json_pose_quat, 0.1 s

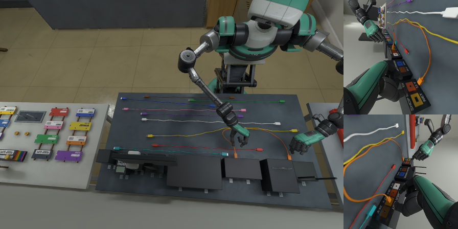R 692 -128 99, 72 -6 -70, 4 100 -4, 14, tips 15 27 124, 15 67 126, 7 44 74, -10 40 66, -21 39 59. L 713 171 86, 69 -1 -73, 4 100 2, 14, tips 15 -27 124, 15 -67 125, 6 -43 74, -10 -41 66, -21 -39 59. Base. Camera 906 -398 939, -41 -11 -91, -7 99 -8
{"right": {"position": [0.692, -0.128, 0.099], "rotation": [0.389, 0.010, 0.921, -0.026], "gripper": 0.014, "thumb": [0.015, 0.027, 0.124], "index": [0.015, 0.067, 0.126], "middle": [0.007, 0.044, 0.074], "ring": [-0.010, 0.040, 0.066], "little": [-0.021, 0.039, 0.059]}, "left": {"position": [0.713, 0.171, 0.086], "rotation": [0.369, 0.022, 0.929, 0.001], "gripper": 0.014, "thumb": [0.015, -0.027, 0.124], "index": [0.015, -0.067, 0.125], "middle": [0.006, -0.043, 0.074], "ring": [-0.010, -0.041, 0.066], "little": [-0.021, -0.039, 0.059]}, "base": [0.000, 0.000, 0.000]}

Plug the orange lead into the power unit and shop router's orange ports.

{"right": {"position": [0.692, -0.128, 0.098], "index": [0.015, 0.067, 0.125], "middle": [0.006, 0.044, 0.073]}, "left": {"position": [0.724, 0.172, 0.074], "rotation": [0.379, 0.018, 0.925, -0.008], "thumb": [0.016, -0.026, 0.124], "index": [0.016, -0.067, 0.125], "middle": [0.006, -0.043, 0.073], "little": [-0.021, -0.039, 0.060]}}
